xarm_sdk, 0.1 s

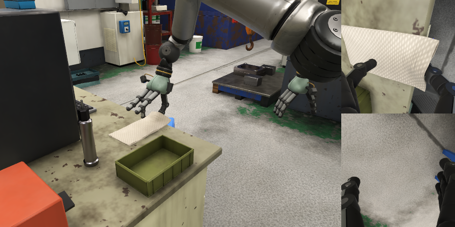R 485 11 707, 0 0 -100, 0 100 0, 126, tips 0 -75 145, 23 74 147, 0 74 147, -23 74 147. L 438 590 732, -29 30 -91, 64 -65 -41, 74, tips 0 48 145, 23 -100 132, 0 -44 147, -23 -101 130. Camera -414 580 1145, 90 -6 -43, -7 -100 0
right.set_servo_cartesian([484.9, 11.4, 707.2, -179.9, -0.1, 180.0])
right.set_gripper_position(850)
right.move_thumb(0.0, -75.3, 145.1)
right.move_index(23.0, 73.6, 146.7)
right.move_middle(0.0, 73.6, 146.7)
right.move_ring(-23.0, 73.6, 146.7)
left.set_servo_cartesian([438.0, 590.1, 732.5, -155.6, -0.3, 44.7])
left.set_gripper_position(501)
left.move_thumb(0.0, 48.2, 145.0)
left.move_index(23.0, -99.7, 131.8)
left.move_middle(0.0, -43.8, 146.8)
left.move_ring(-23.0, -101.5, 130.1)

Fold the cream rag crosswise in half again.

right.set_servo_cartesian([484.8, 11.7, 707.2, -179.9, -0.2, 179.9])
left.set_servo_cartesian([438.0, 590.0, 732.7, -155.6, -0.4, 44.8])
left.set_gripper_position(503)
left.move_index(23.0, -103.7, 127.8)
left.move_ring(-23.0, -103.1, 129.5)
